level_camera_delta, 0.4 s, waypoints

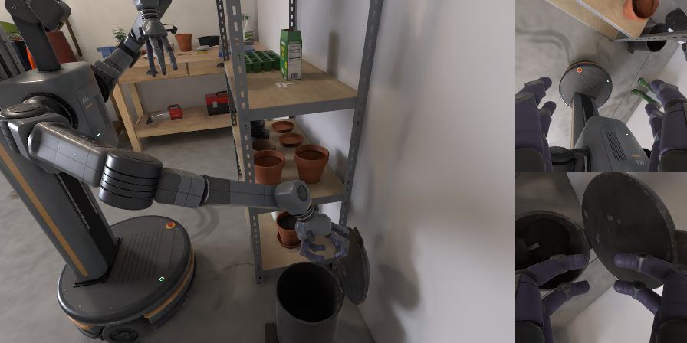R 198 717 576, 47 87 -13, 84 -49 -23, 36, tips 22 -27 156, 22 28 156, -22 28 156, -22 -28 156. L -391 211 1104, 9 97 -24, 54 -25 -80, 151, tips 22 88 176, 22 -88 176, -22 -88 176, -22 88 176. Camera 1249, -3 55 84, 100 6 0

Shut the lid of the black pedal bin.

R559404497498492490501t500500500i500500500m500500500r500500500 L500500500
